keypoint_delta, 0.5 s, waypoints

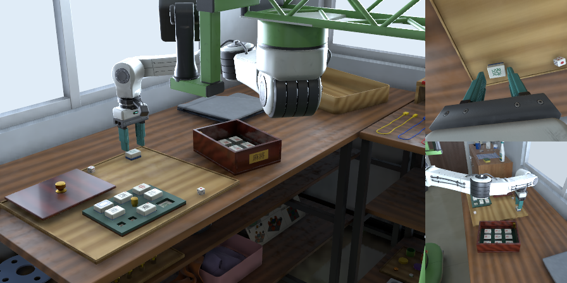R -248 621 1518, 0 100 1, -70 1 -71, 48. Base. Camera 675, 0 38 93, 100 1 0

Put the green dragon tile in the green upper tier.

R499524499 B500500500
